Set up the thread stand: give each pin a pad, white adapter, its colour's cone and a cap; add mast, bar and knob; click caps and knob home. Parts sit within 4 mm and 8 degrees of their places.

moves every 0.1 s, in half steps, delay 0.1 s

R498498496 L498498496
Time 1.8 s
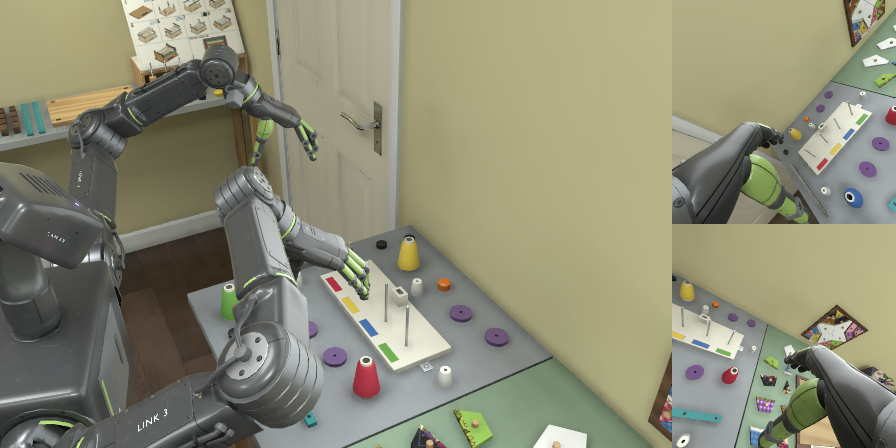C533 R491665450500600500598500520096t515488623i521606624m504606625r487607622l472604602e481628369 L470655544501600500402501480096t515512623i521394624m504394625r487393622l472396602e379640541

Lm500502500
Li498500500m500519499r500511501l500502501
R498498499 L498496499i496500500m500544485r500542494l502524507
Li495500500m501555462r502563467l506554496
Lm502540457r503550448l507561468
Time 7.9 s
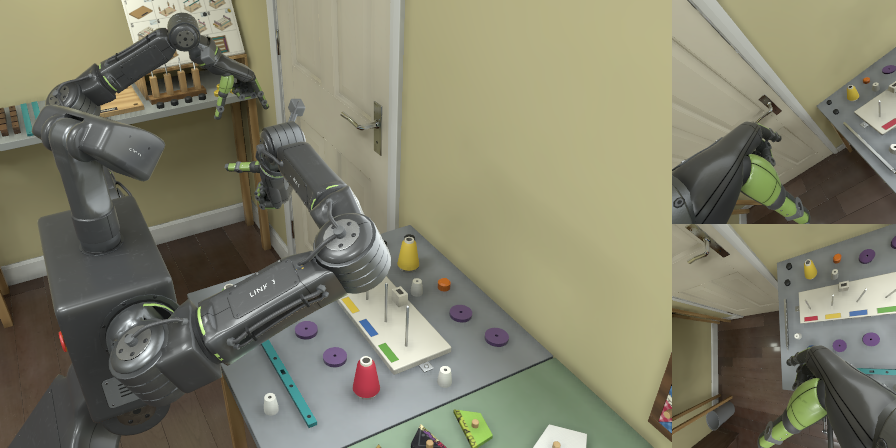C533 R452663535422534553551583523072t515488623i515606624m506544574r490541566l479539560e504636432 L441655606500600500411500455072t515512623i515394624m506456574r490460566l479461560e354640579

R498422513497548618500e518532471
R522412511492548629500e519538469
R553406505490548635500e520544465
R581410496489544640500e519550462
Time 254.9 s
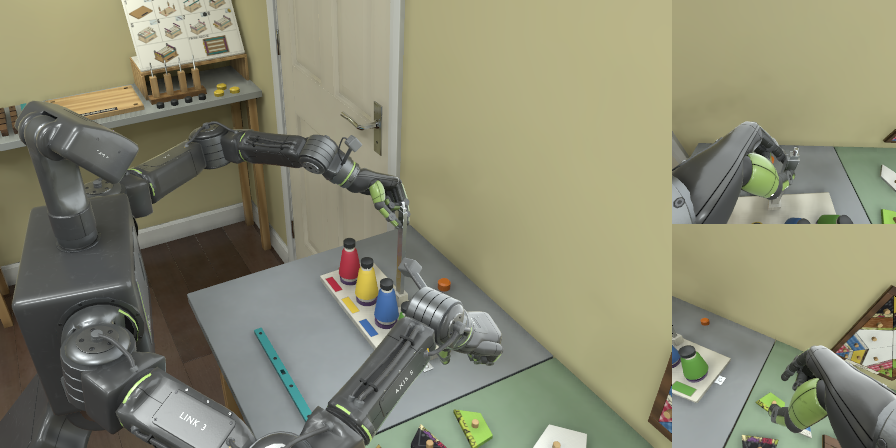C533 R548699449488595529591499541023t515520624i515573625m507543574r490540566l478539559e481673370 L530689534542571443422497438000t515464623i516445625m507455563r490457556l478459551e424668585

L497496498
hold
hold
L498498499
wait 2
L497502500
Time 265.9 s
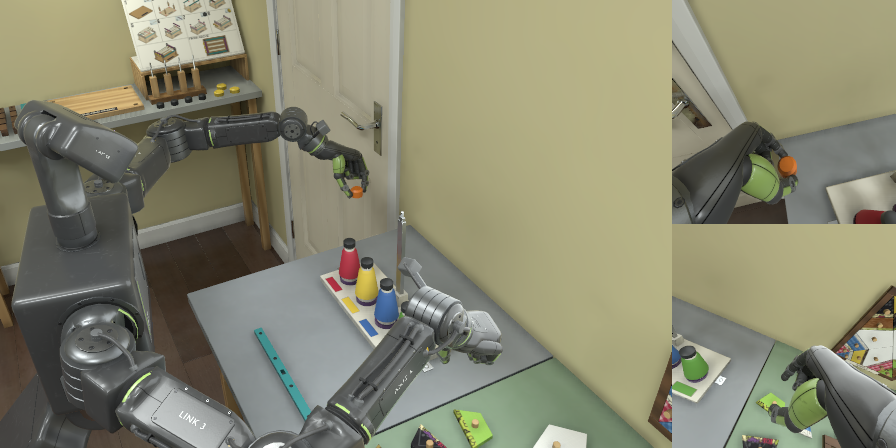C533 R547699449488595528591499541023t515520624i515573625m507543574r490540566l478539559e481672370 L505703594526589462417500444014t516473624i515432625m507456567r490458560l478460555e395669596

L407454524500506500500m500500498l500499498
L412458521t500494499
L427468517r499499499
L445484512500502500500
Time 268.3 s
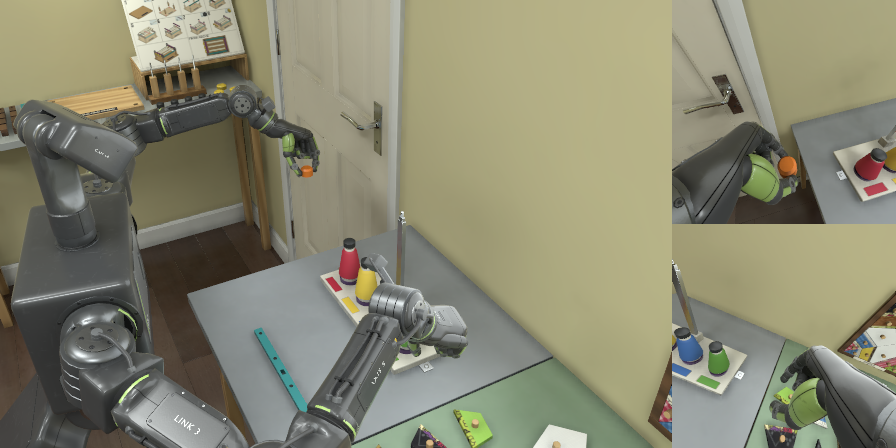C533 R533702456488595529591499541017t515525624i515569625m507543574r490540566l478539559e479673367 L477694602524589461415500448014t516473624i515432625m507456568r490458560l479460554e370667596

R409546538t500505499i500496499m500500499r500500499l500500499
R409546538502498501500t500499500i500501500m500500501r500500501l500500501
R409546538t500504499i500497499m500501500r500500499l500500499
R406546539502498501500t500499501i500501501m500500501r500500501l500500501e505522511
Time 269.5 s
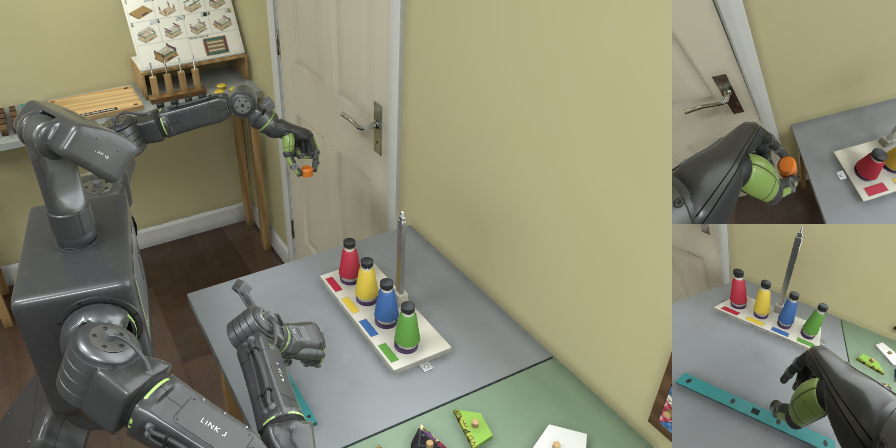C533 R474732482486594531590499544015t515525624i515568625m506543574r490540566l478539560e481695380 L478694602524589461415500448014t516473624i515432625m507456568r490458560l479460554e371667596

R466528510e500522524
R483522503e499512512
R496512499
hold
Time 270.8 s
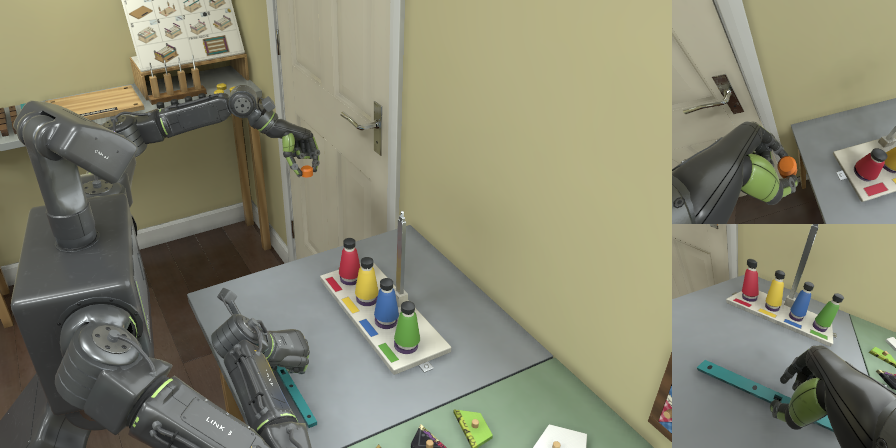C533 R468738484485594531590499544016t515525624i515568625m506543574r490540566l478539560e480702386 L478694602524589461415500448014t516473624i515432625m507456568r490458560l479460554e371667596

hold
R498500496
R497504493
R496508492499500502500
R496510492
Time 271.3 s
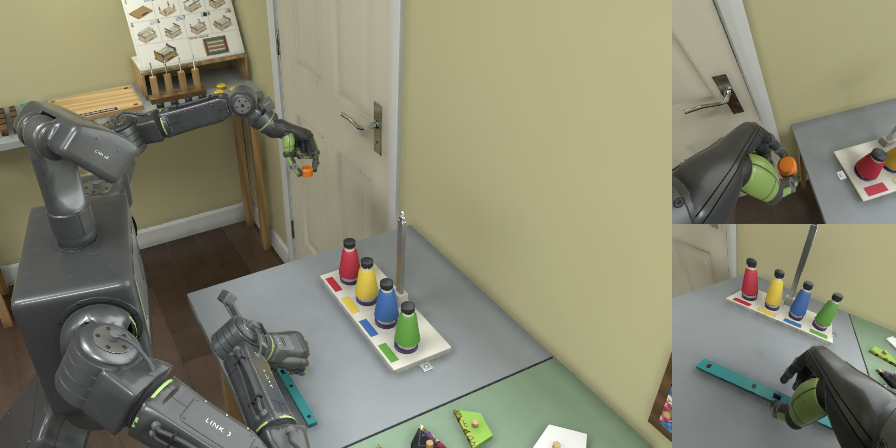C533 R468739483485594531590499544016t515525624i515568625m506543574r490540566l478539560e480702385 L478694602524589461415500448014t516473624i515432625m507456568r490458560l479460554e371667596

R498510496
R500508497
R498508499
R500508497
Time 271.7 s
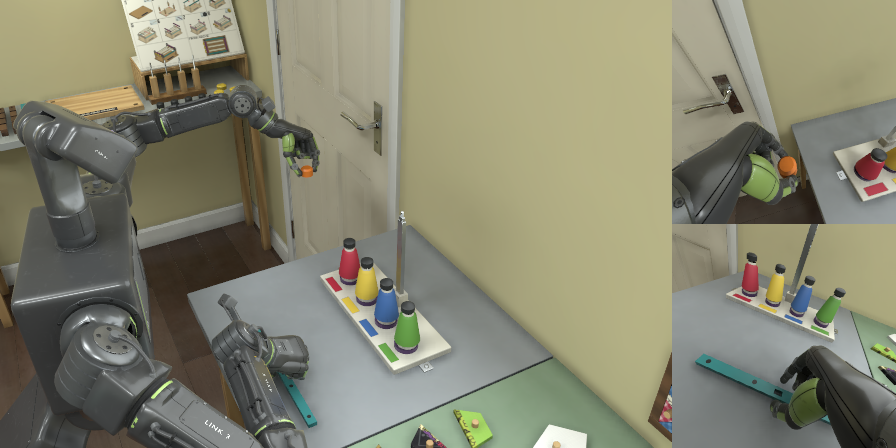C533 R468741483485594531590500544016t515525624i515568625m506543574r490540566l478539560e479703384 L478694602524589461415500448014t516473624i515432625m507456568r490458560l479460554e371667596

R500508497
R500508497
R498508499
R498508499
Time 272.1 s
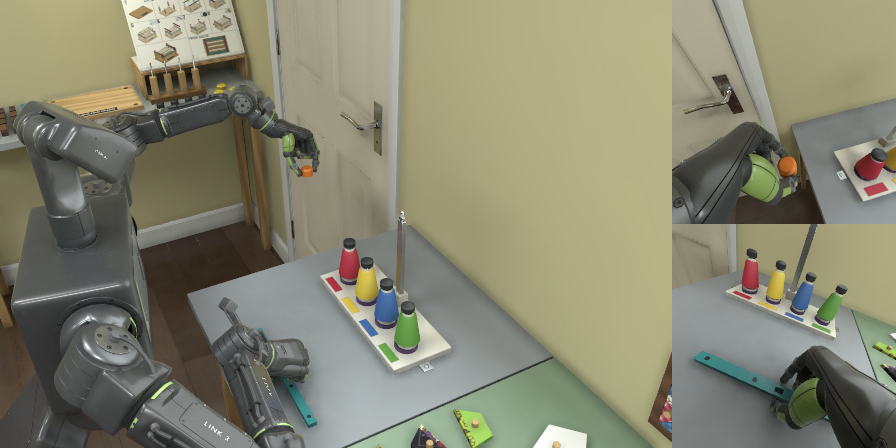C533 R468743483485594531590500544016t515525624i515568625m506543574r490540566l478539560e478704384 L477694602524589461415500448014t516473624i515432625m507456568r490458560l479460554e371667596

R500498497
hold
R500498500
hold
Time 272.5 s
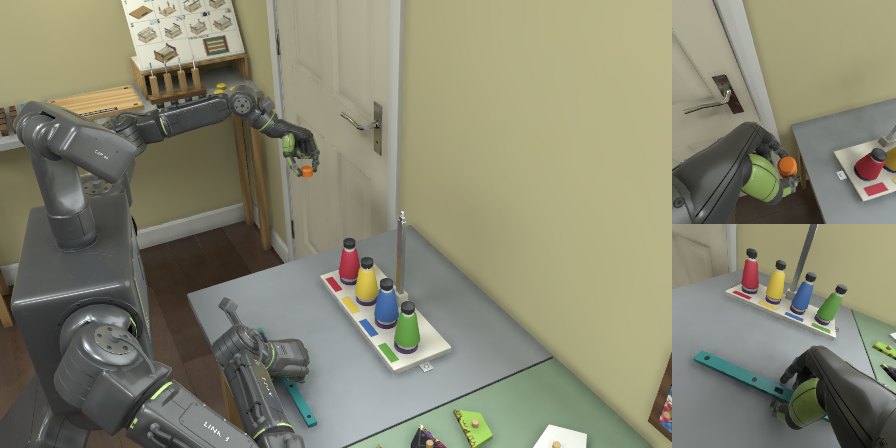C533 R468743483485594530590500544016t515525624i515568625m506543574r490540566l478539560e478704384 L477694602524589461415500448014t516473624i515432625m507456568r490458560l479460554e371667596

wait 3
R498500499
hold
hold
Rt500505500i500495500
hold
Ri500495500
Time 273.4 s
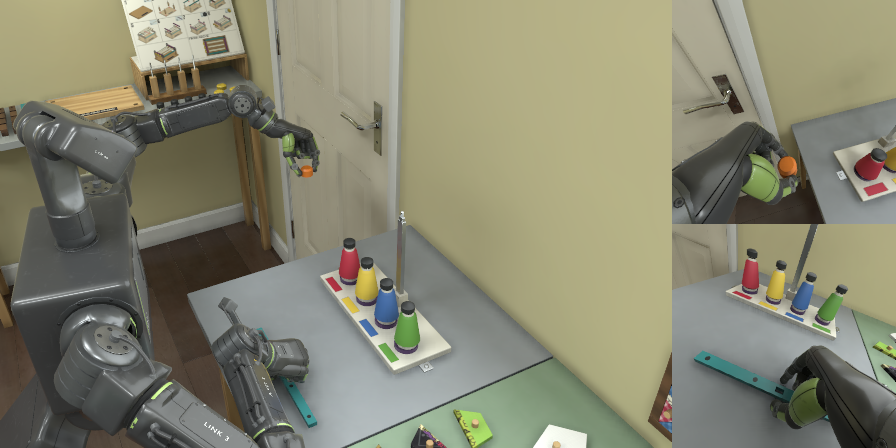C533 R467743483485594530590500544013t515527624i515566625m506543574r490540566l478539560e478704384 L477694602524589461415500448014t516473624i515432625m507456568r490458560l479460554e371667596

Rt500504500i501495500
Rt500504500i501495500
Rt500504500i501495500
Rt500502499i500498499
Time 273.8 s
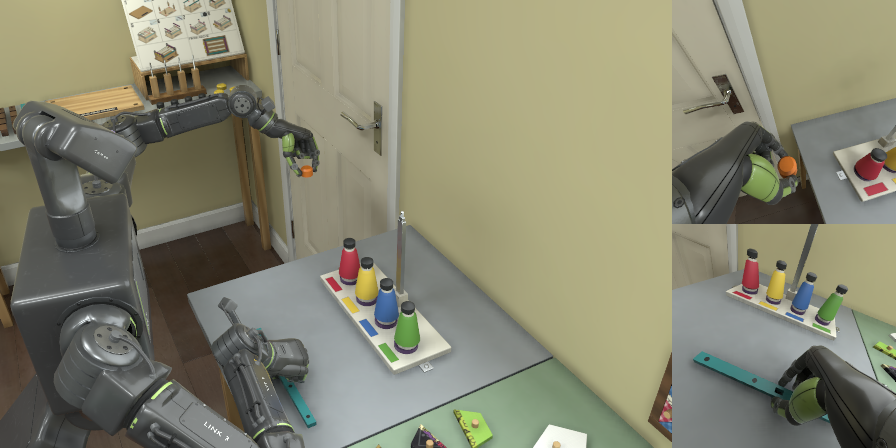C533 R467743483485594531590500544007t515530625i516561626m506544574r490540566l478539560e478704384 L477694602524589461415500448014t516473624i515432625m507456568r490458560l479460554e371667596

Rt500507498i500494498m500500499r500500499l501500499
Rt501512496i502489496m500500497r500500497l501500497
Rt501515495i502487495
R500498497t501512496i502489496m500500497r500500497l501500497
R501484498t500507498i501493498m500500497r500500497l501500497
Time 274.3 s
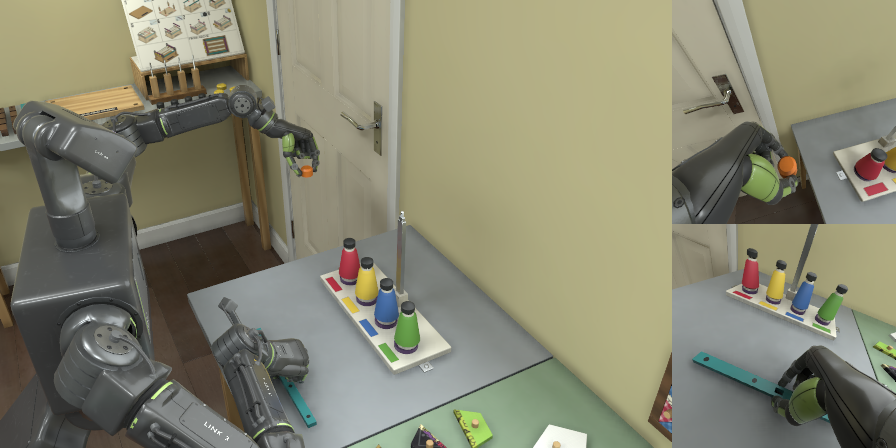C533 R467743483485594530590500544005t516532624i516559625m507544572r490540564l479539557e478704384 L477694602524589461415500448014t516473624i515432625m507456568r490458560l479460554e371667596

R504464501501500498500t500506499i501495499m500500497r500500497
R516444512m500500497r500500497l500500498
R531430525m500500497r500501498l500501498
R548424536i501494498m500500497e536450535
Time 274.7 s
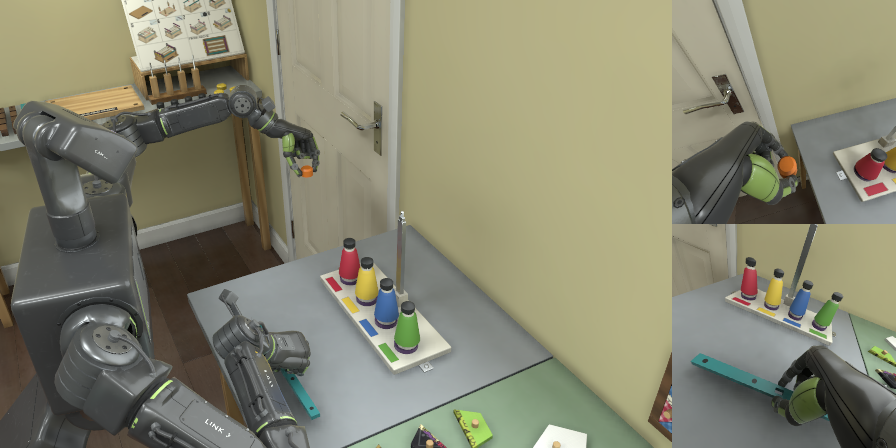C533 R469737484485594531590499544006t515531624i516560625m507544568r490540560l479539554e480701386 L477694602524589461415500448014t516473624i515432625m507456568r490458560l479460554e371667596

R559422544e535444540
R564424548r499501499l500501499
R565426546
R565426546
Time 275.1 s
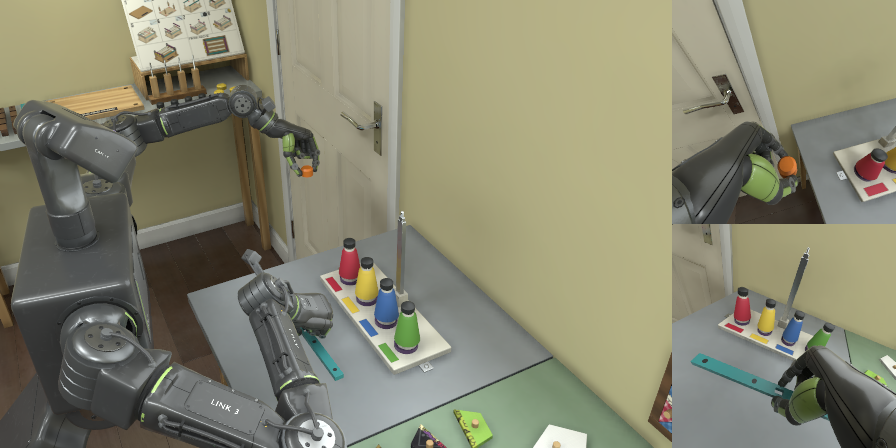C533 R481721494485594531590500544006t515531624i516560625m507544566r490541559l479540553e487691394 L478694602524589461415500448014t516473624i515432625m507456568r490458560l479460554e371667596

R564426548
R564426548
R565428546e514452546
R565428546
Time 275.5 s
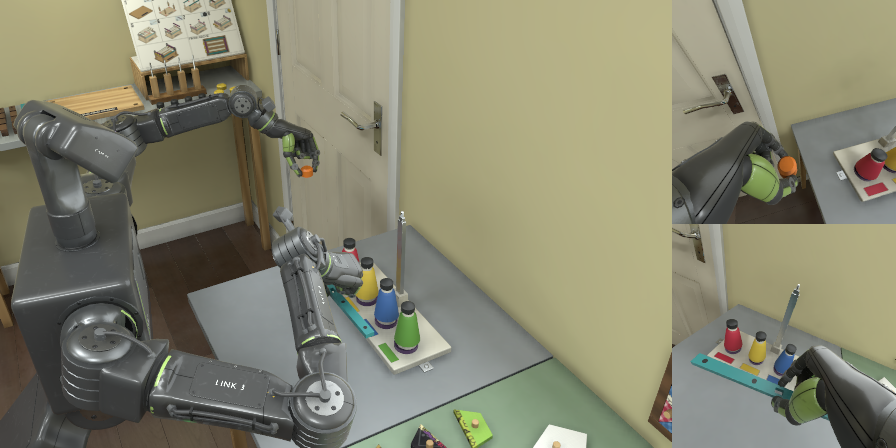C533 R497704506485594530590500545006t515531624i516560625m507544565r490541558l479541552e492679407 L478694602524589461415500448014t516473624i515432625m507456568r490458560l479460554e371667596

R565426546t501507498i500493498r500501499
R564426548t501508498i501492498m500501499
R565426546t501510497i501490497m500501498r500501498
R565428546t502511497i502489496r500501498l500501499
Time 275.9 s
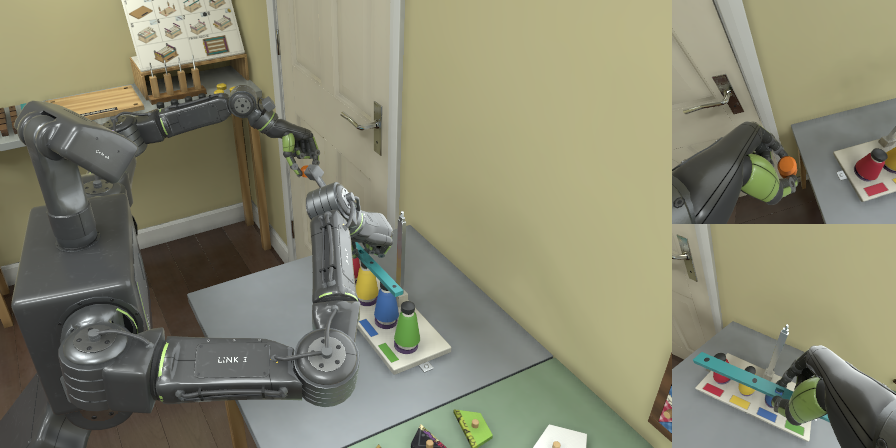C533 R510690515485594530589500545006t515532624i516560625m507544565r490542558l479541552e493671416 L478694602524589461415500448014t516473624i515432625m507456568r490458560l479460554e370667596

R565428546t502513497i502488496
R567430547t501514496i502486495m500500499
R567440547
R555474539
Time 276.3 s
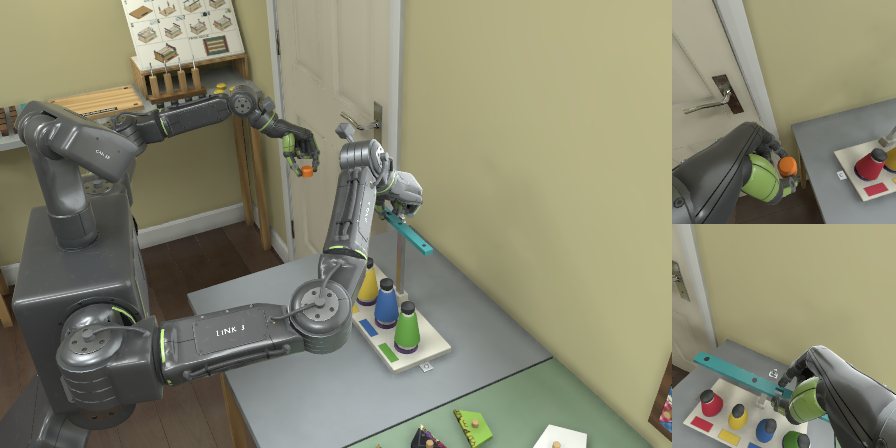C533 R524675526484594530589501545006t516532624i516560625m507545563r490543556l478542551e490660432 L478694602524589461415500448014t516473624i515432625m507456568r490458560l479460554e370667596

R540506526e480480545
R524520512e490494517
R509520501e497502500
R501514496503500500500t502512496i502489496
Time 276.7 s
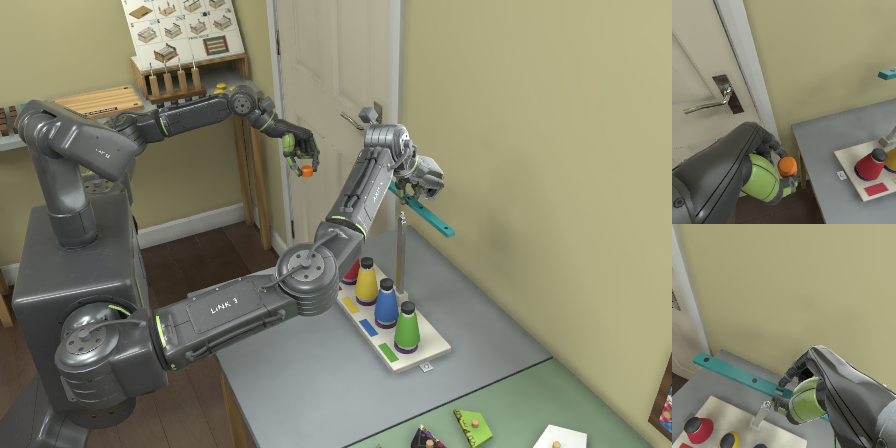C533 R534674533485594530589500545005t515532624i516560625m507545563r490543556l478542551e486655442 L478694602524589461415500448014t516473624i515432625m507456568r490458560l479460554e370667596

R498502496t501507498i501493498
Rt501505498i501494498m500500501
Rr500500501l500499501
hold
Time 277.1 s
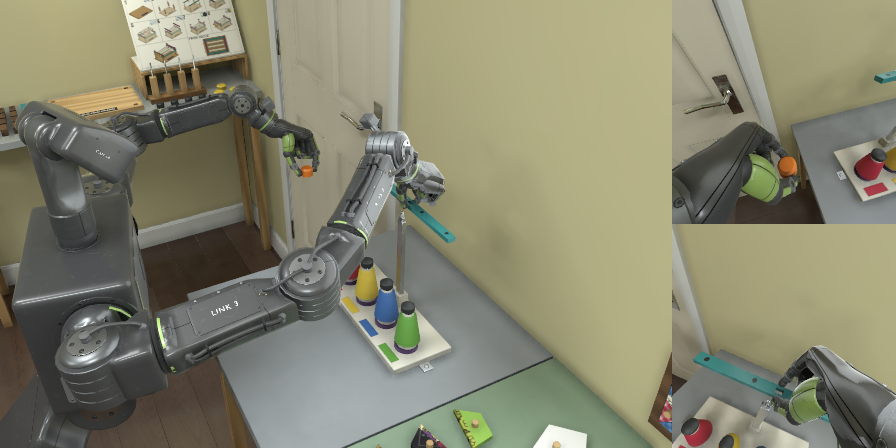C533 R534676533485594531589500545006t515531624i516560625m507545563r490543556l478542551e487656441 L478694602524589461415500448014t516473624i515432625m507456568r490458560l479460554e370667596

Rt501507499i501495499m500500501
R498498496
hold
hold
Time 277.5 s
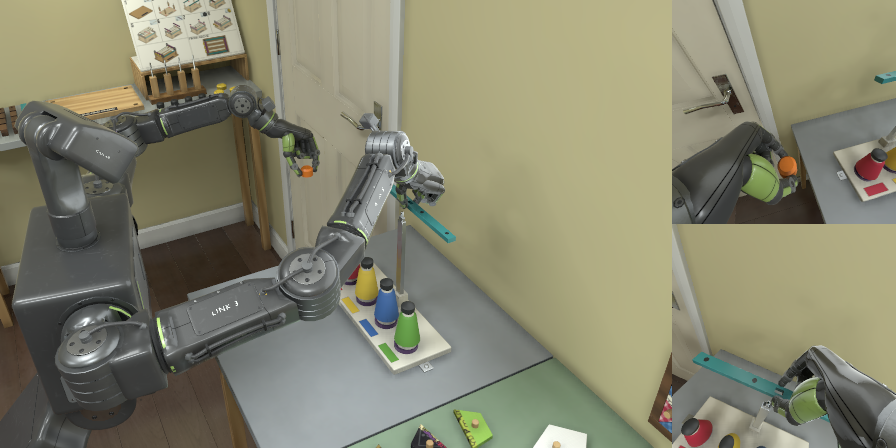C533 R534676534485594531589500545006t516532624i516561626m507545564r490543557l478541552e487656441 L478694602524589461415500448014t516473624i515432625m507456568r490458560l479460554e370667596

Rt500505499i501493498r500500501
hold
R494498498
R490498497
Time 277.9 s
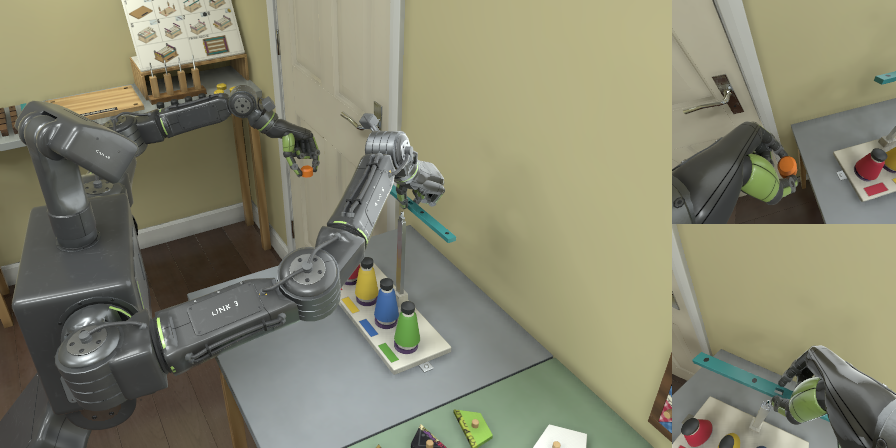C533 R534676533485594531589500545006t515531625i516561626m507545564r490542558l478541552e487656441 L478694602524589461415500448014t516473624i515432625m507456568r490458560l479460554e370667596

R488498496
R488498496
R488500499
R488500499
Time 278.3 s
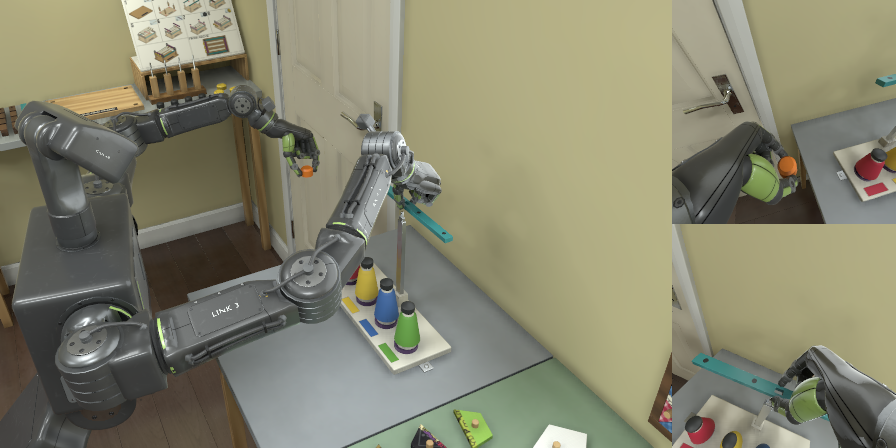C533 R532676534485594531589500545006t515531625i516560626m507545564r490542558l478541552e487656440 L478694602524589461415500448014t516473624i515432625m507456568r490458560l479460554e370667596

R490500497
R491502499
R494504498
R497506498
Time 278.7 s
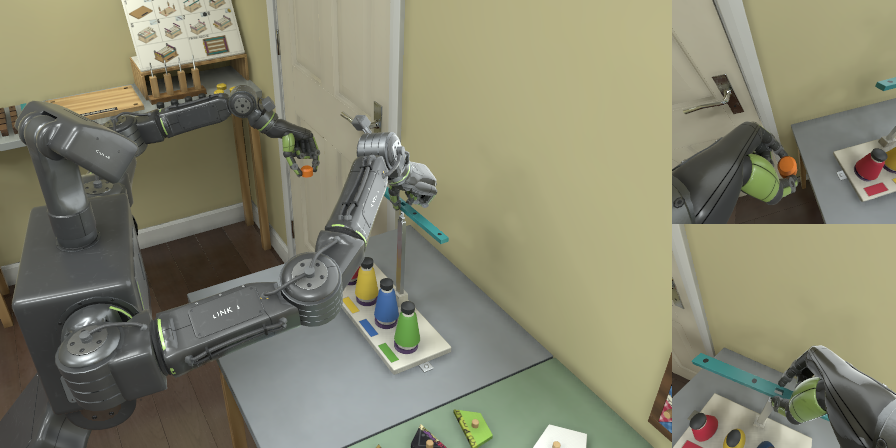C533 R530677534485594531589500545006t515531625i516560626m507545564r490542558l478541552e488657439 L478694602524589461415500448014t516473624i515432625m507456568r490458560l479460554e370667596

R498506496
R498506496
R498508496
R498508496
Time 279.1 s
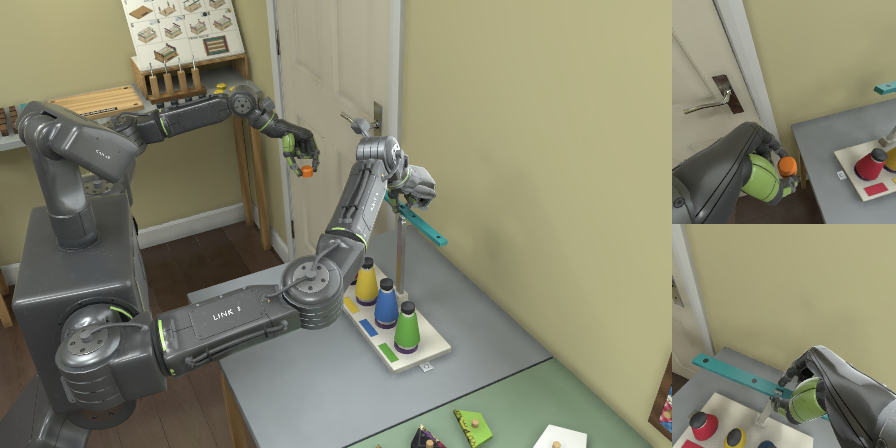C533 R530679534485594531589500545006t515531625i516560626m507545564r490542558l478541552e488658439 L478694602524589461415500448014t516473624i515432625m507456568r490458560l479460554e370667596

R500508497
R500506497
R498504496
R498502496
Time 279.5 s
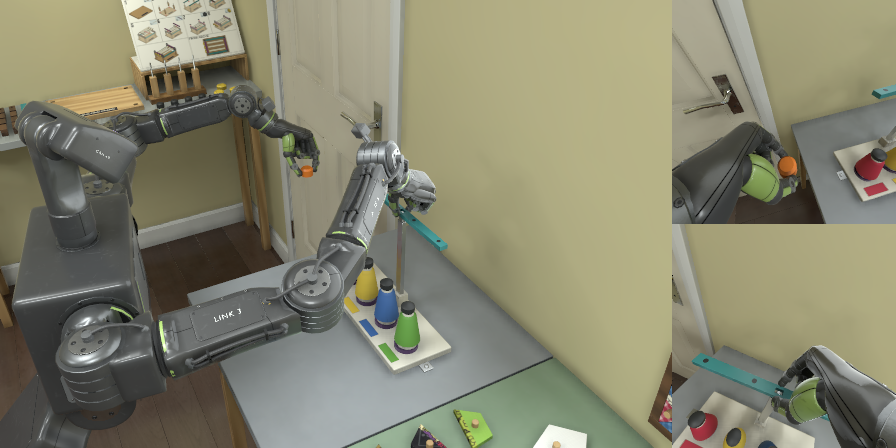C533 R530681534485594531589500545006t515531625i516560626m507545564r490542558l478541552e488660439 L478694602524589461415500448014t516473624i515432625m507456568r490458560l479460554e370667596

R498502496
R497502498t501506498
R497502498
R500504497
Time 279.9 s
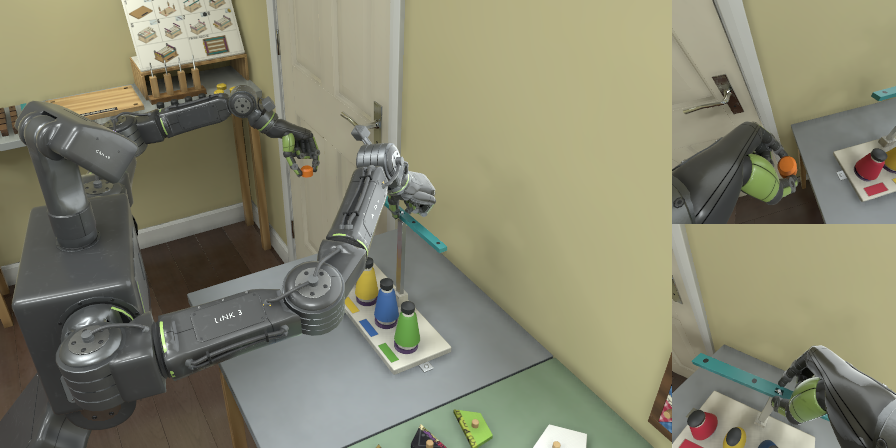C533 R530682534485594531589500545006t515531625i516560626m507545564r490542558l478541552e488660438 L478694602524589461415500448014t516473624i515432625m507456568r490458560l479460554e370667596

R500506497
R498508496
R498508496
R500506497
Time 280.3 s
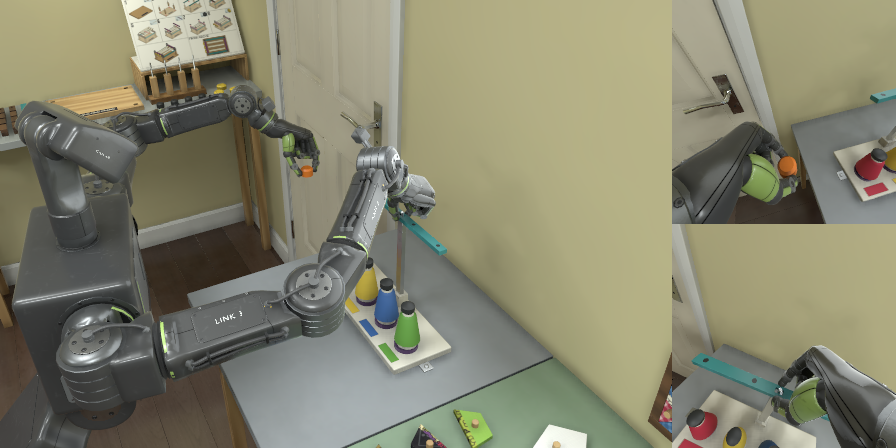C533 R530684534485594531589500545006t515532624i516560626m507545564r490542558l478541552e489661438 L478694602524589461415500448014t516473624i515432625m507456568r490458560l479460554e370667596

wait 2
R498498496t501508498i501492498r500500499l501500500
Rm500500499
Rr500500498l500501499
Ri501492497
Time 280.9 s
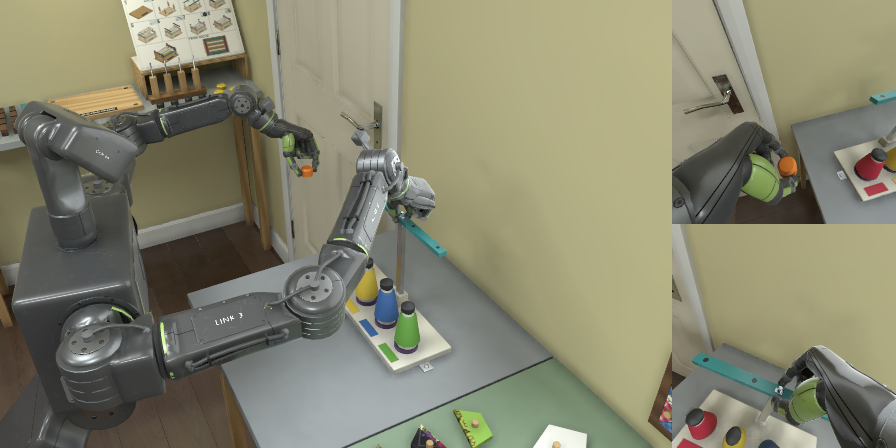C533 R530685534485594531589500545006t516532624i516560626m507545564r490542557l478541552e489662438 L478694602524589461415500448014t516473624i515432625m507456568r490458560l479460554e371667596

hold
R498498499
Rt500505499i500495499
Rt500501500i500499500
Rt500498500i500502500
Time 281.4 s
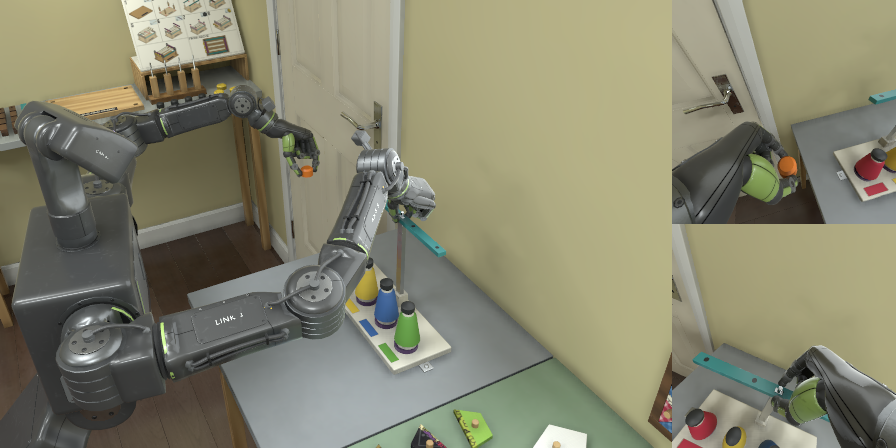C533 R530685534485594531589500545007t516531624i516561625m507545563r490542556l478542551e489662438 L478694602524589461415500448014t516473624i515432625m507456568r490458560l479460554e371667596

Rt500496500i500504500
Rt500492500i500509500m500500502r500499502l500499501
Ri500509500m500499505r500497503l500500503
Rt500496500i500505500m500500506r500498506l500499504
Rm499500506r500499504l501497504
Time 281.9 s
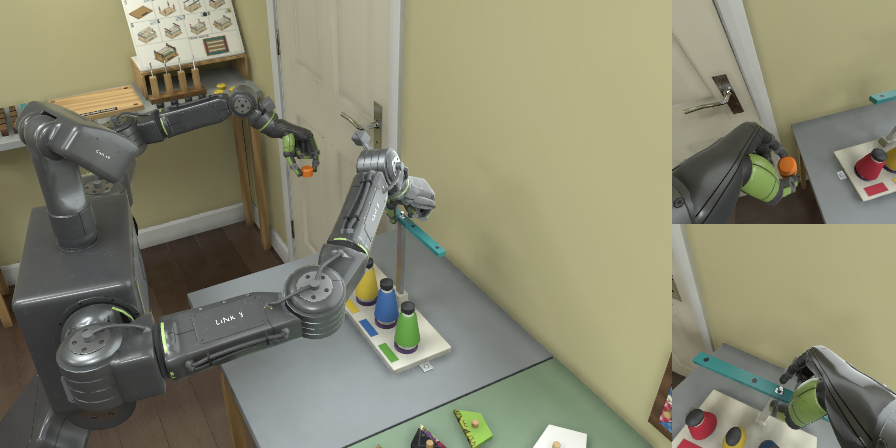C533 R530685534485594531589500545018t515524624i516569625m507544566r490541558l478541552e489662438 L478694602524589461415500448014t516473624i515432625m507456568r490458560l479460554e370667596

Rm499500505r500500503l501498504 L502490494
Rm500499504r500500502l501499503 L508478486
R498494496i499500500m500500502r500500502 L521466471
R498486496m500500502r500500502l500500502 L538464446
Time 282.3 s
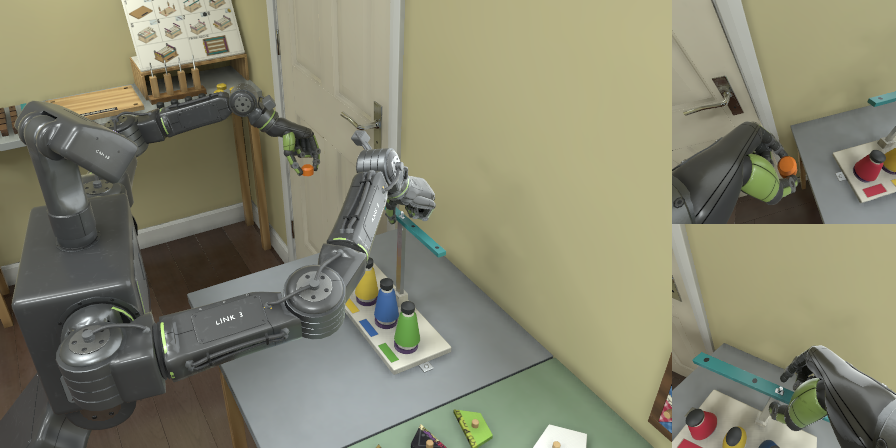C533 R530685534485594531589500545019t515523624i516570625m506544573r490540563l478539557e489662438 L478692601524589461415500448014t515473624i515432625m507456568r490458560l479460554e371667596

R499474494m500500501r500500502 L552468427
R499458492r500500502 L560472420
R501456474 L561476418
R508468440 L561478418
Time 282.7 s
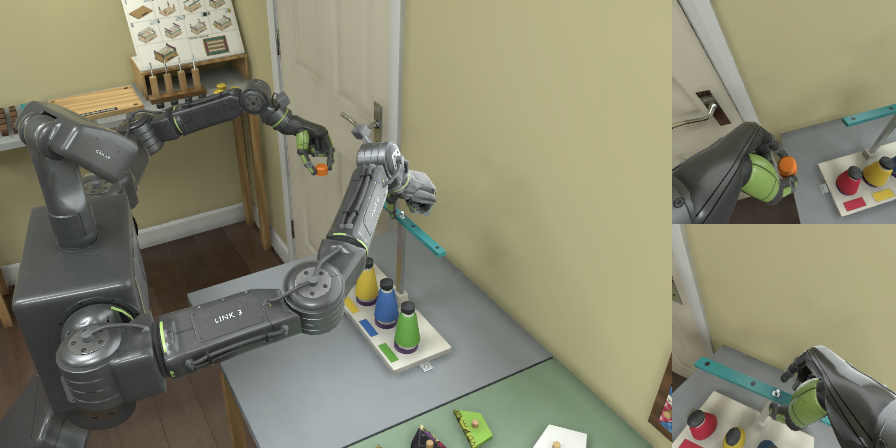C533 R530680533485594531589500545019t515523624i515570625m506544574r490540565l478539559e488659438 L489685588524589461415500448014t515473624i515432625m507456568r490458560l479460554e382666597

R516488408498502499500 L562478416e575488492
R519502393 L563478415e578484487
R519510393 L562480416e580480481
R518516395 L561480418
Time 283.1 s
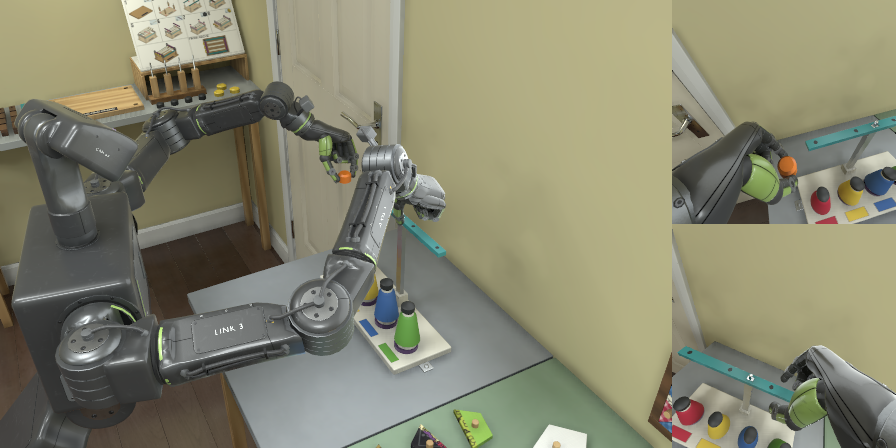C533 R533676517486594531590499544019t515523624i515570625m506544574r490540566l478539559e492660423 L503681570524589461415500448014t515473624i515432625m507456568r490458560l479460554e399664595

R516514398497500500500 L560478420
R517512397e496512416 L560478420
R520514396 L560480420
R520514396500502500500 L560482420
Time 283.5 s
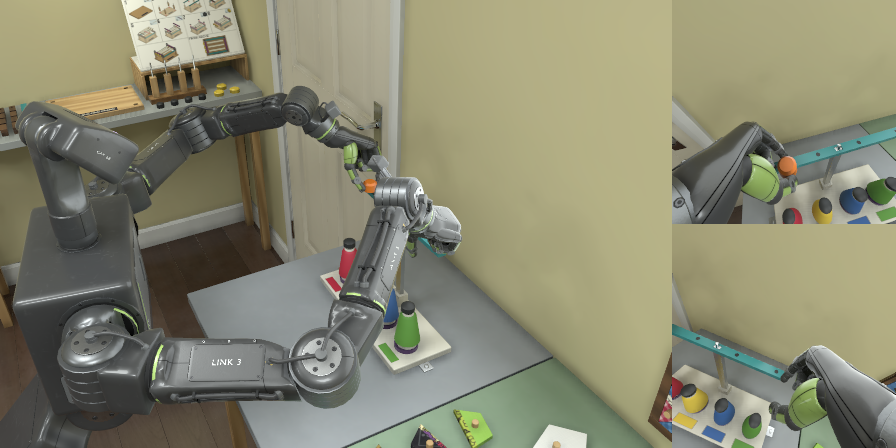C533 R538681492486594530590499543019t515523624i515570625m506544574r490540566l478539559e492665400 L518677551524589461415500448014t515473624i515432625m507456568r490458560l479460554e420659587

R518516395 L555486426
R518516395497500500500 L543492440t499497499r500500501
R519516398497500500500 L529500459
R516520401 L513510478
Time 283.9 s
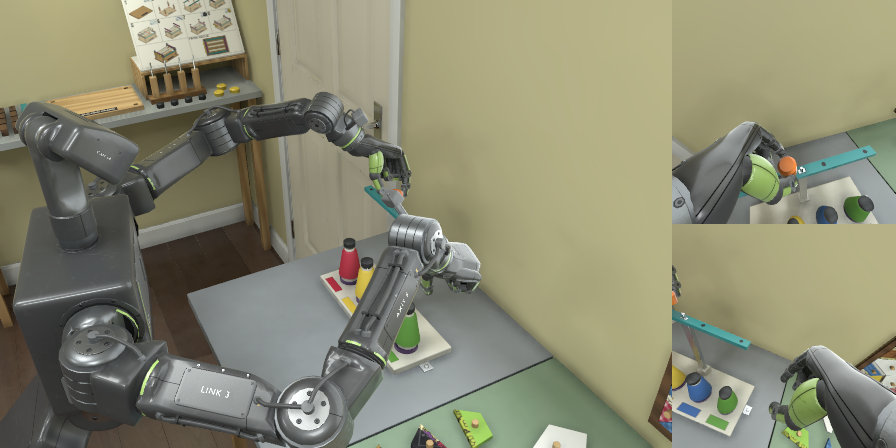C533 R543684472487595529590499543019t515523624i515570625m506544574r490540566l478539559e489669387 L528675537524589461415500448014t515473624i515432625m507456568r490458560l479460554e431657580

R514530407498502499500e472514439 L503512492e506496495
R513544423 L498506499e505496496
R509552445
R505548469 L499500502502500501500
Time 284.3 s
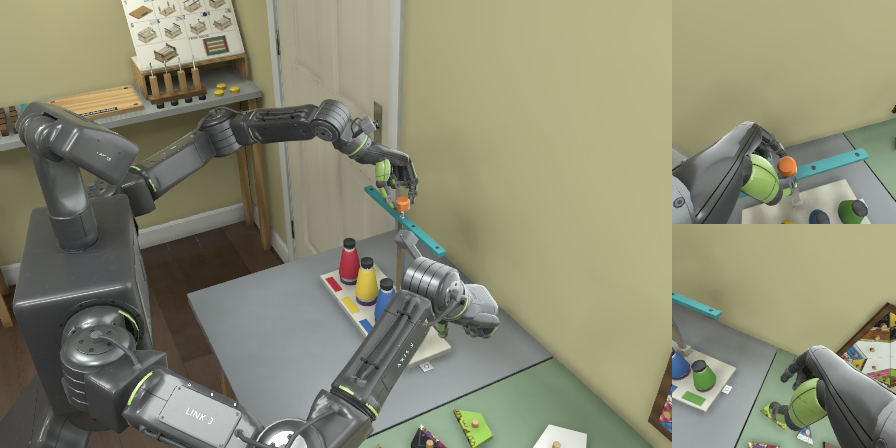C533 R547691453488595529591499542019t515523624i515570625m506544574r490540566l478539559e483672374 L530677534524589461415500448014t514474624i515432625m507456568r490458561l479460555e433657578

R501534488 Lt501496500
hold
R497502500
hold
